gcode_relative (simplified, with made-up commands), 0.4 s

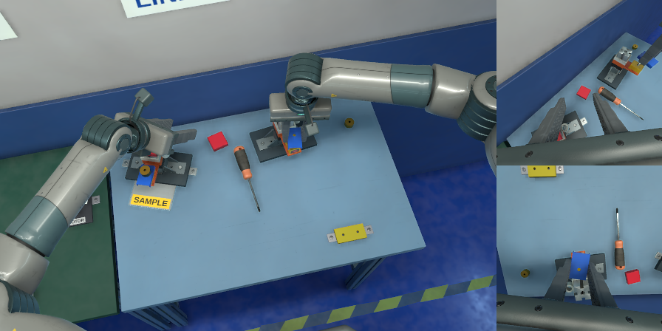R 671 11 143, 5 0 -100, 18 98 1, 33. L 720 279 198, 43 -46 -78, -65 -76 9, 56. Base. Camera 154 213 1123, 43 -7 -90, -22 -98 -3

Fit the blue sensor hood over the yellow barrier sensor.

T1 G91 G1 X1.4 Y0.0 Z-17.4 A-0.1 B0.3 C10.5 S28.3
